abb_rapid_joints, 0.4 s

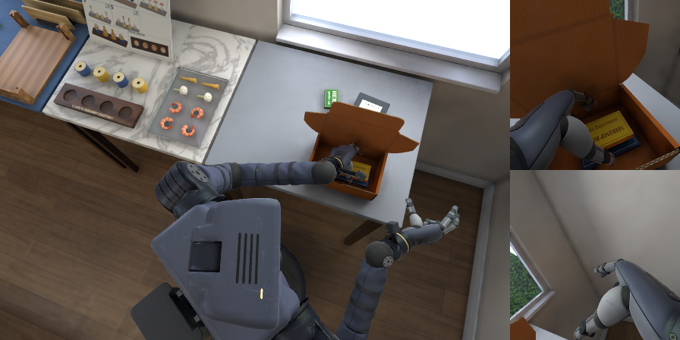R joints 4 21 -20 123 -32 -53 113, 577 -199 1055, 84 39 -36, 50 -83 26, 96, tips 15 -12 123, 23 106 124, 6 106 125, -10 40 67, -22 39 60. L joints 23 12 -42 106 -11 -81 80, 561 50 922, 28 -31 -91, -86 -50 -9, 88, tips 16 6 124, 23 -97 126, 6 -97 126, -10 -43 60, -21 -39 54. Torso joints 770. Base. Camera 94 -93 2010, 17 31 -94, 77 -64 -7
T_ROB_R: MoveAbsJ [4.0,21.4,-20.4,122.6,-32.2,-53.4,112.9], vmax, fine, tool0;
T_ROB_R: g_MoveTo 96.0;
T_ROB_R: Set_thumb [15.1,-12.3,123.0];
T_ROB_R: Set_index [23.2,105.6,124.3];
T_ROB_R: Set_middle [6.1,106.3,125.3];
T_ROB_R: Set_ring [-10.0,39.8,66.6];
T_ROB_R: Set_little [-21.7,38.9,60.1];
T_ROB_L: MoveAbsJ [22.6,12.1,-41.5,106.0,-10.6,-81.4,80.3], vmax, fine, tool0;
T_ROB_L: g_MoveTo 88.3;
T_ROB_L: Set_thumb [16.0,6.2,124.4];
T_ROB_L: Set_index [23.4,-97.2,125.7];
T_ROB_L: Set_middle [5.9,-97.1,125.7];
T_ROB_L: Set_ring [-10.2,-42.6,59.5];
T_ROB_L: Set_little [-21.5,-39.1,53.8];
Set_torso [769.6];
Set_base [0.0,0.0,0.0];

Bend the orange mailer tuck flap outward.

T_ROB_R: MoveAbsJ [24.3,27.4,-32.2,106.9,0.2,-47.1,100.3], vmax, fine, tool0;
T_ROB_R: Set_thumb [14.9,-12.0,123.1];
T_ROB_R: Set_index [23.1,105.7,124.2];
T_ROB_R: Set_middle [6.0,106.3,125.3];
T_ROB_R: Set_ring [-10.5,39.7,67.1];
T_ROB_R: Set_little [-21.3,38.9,60.3];
T_ROB_L: MoveAbsJ [24.5,14.8,-47.3,118.9,-21.0,-89.4,76.0], vmax, fine, tool0;
T_ROB_L: g_MoveTo 96.0;
T_ROB_L: Set_thumb [15.0,12.2,123.4];
T_ROB_L: Set_index [23.3,-105.6,124.8];
T_ROB_L: Set_middle [5.8,-105.7,125.3];
T_ROB_L: Set_ring [-10.1,-40.4,64.7];
T_ROB_L: Set_little [-21.4,-39.2,57.2];
